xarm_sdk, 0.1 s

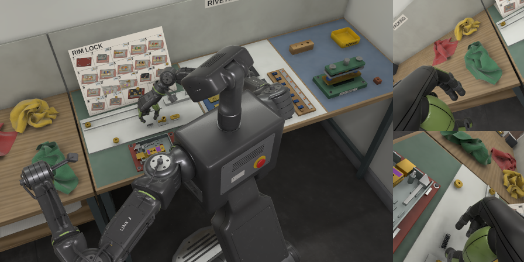R 534 -5 871, 1 2 -100, 26 96 2, 20, tips 15 22 124, 15 71 125, 6 43 74, -10 40 66, -21 39 60. L 300 484 1100, 0 -1 -100, -100 0 0, 36, tips 15 -21 125, 24 -72 126, 6 -72 126, -10 -40 66, -22 -39 60. Base. Camera -542 517 2169, 53 -38 -76, -60 -80 -2
right.set_servo_cartesian([534.1, -4.8, 871.1, 178.8, 0.0, 164.8])
right.set_gripper_position(179)
right.move_thumb(15.0, 22.0, 124.2)
right.move_index(15.4, 71.2, 125.0)
right.move_middle(6.3, 43.3, 74.5)
right.move_ring(-9.9, 40.1, 66.4)
right.move_little(-20.9, 38.7, 59.6)
left.set_servo_cartesian([300.5, 484.5, 1100.4, -179.8, -0.4, -90.1])
left.set_gripper_position(322)
left.move_thumb(15.5, -20.7, 124.8)
left.move_index(24.2, -72.0, 125.5)
left.move_middle(6.1, -72.3, 125.5)
left.move_ring(-9.8, -40.2, 65.9)
left.move_little(-21.5, -39.3, 59.6)
base.move(0.0, 0.0, 0.0)

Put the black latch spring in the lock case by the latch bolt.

right.set_servo_cartesian([535.5, -4.7, 871.3, 178.3, 0.2, 164.3])
right.set_gripper_position(178)
right.move_thumb(15.1, 21.6, 124.2)
right.move_index(15.2, 71.5, 124.9)
right.move_middle(6.4, 43.5, 74.3)
right.move_ring(-10.0, 40.8, 66.0)
right.move_little(-21.4, 38.6, 59.7)
left.set_servo_cartesian([300.5, 484.4, 1100.4, -179.8, -0.4, -90.1])
left.set_gripper_position(323)
left.move_index(24.2, -72.1, 125.6)
left.move_middle(6.1, -72.1, 125.5)
left.move_ring(-9.8, -40.3, 65.4)
left.move_little(-21.4, -39.3, 59.3)
base.move(-0.2, 0.1, 0.0)
